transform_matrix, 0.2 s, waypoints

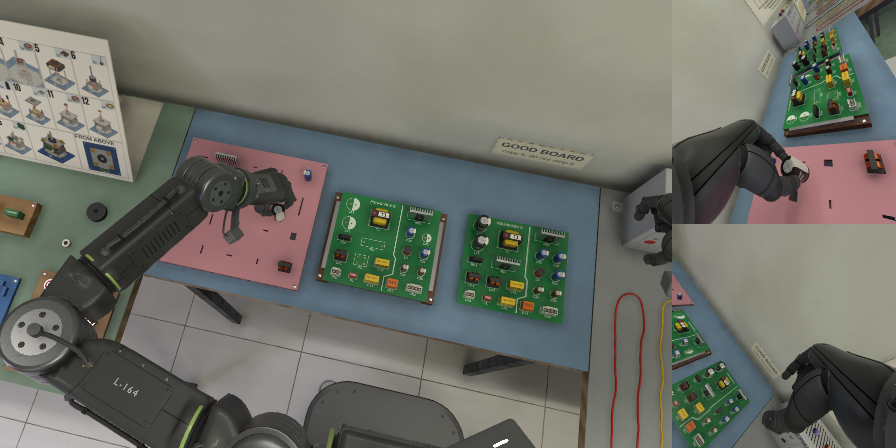R 439 -199 357, 0 0 -100, 97 26 0, 29, tips 13 10 104, 12 68 105, 6 37 63, -8 34 56, -18 32 50. L 459 324 99, -2 3 -100, -61 79 3, 10, tips 13 -23 104, 13 -55 105, 6 -36 55, -8 -34 50, -18 -33 45. Base. Camera 152 145 1009, 31 7 -95, 22 -98 0
right matrix: -0.257 0.966 0.001 0.439 0.966 0.257 -0.002 -0.199 -0.002 0.000 -1.000 0.357; gripper: 0.029; thumb: 0.013 0.010 0.104; index: 0.012 0.068 0.105; middle: 0.006 0.037 0.063; ring: -0.008 0.034 0.056; little: -0.018 0.032 0.050
left matrix: -0.792 -0.610 -0.020 0.459 -0.610 0.792 0.026 0.324 0.000 0.033 -0.999 0.099; gripper: 0.010; thumb: 0.013 -0.023 0.104; index: 0.013 -0.055 0.105; middle: 0.006 -0.036 0.055; ring: -0.008 -0.034 0.050; little: -0.018 -0.033 0.045
base: 0.000 0.000 0.000

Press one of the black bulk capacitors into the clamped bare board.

right matrix: -0.257 0.966 0.001 0.439 0.966 0.257 -0.001 -0.199 -0.002 0.001 -1.000 0.357; gripper: 0.030; middle: 0.006 0.037 0.062; ring: -0.008 0.034 0.055; little: -0.018 0.033 0.050
left matrix: -0.434 -0.901 -0.008 0.473 -0.901 0.434 0.006 0.258 -0.002 0.010 -1.000 0.103; gripper: 0.000; thumb: 0.013 -0.035 0.101; index: 0.014 -0.044 0.101; middle: 0.006 -0.036 0.054; ring: -0.008 -0.034 0.049; little: -0.018 -0.033 0.044
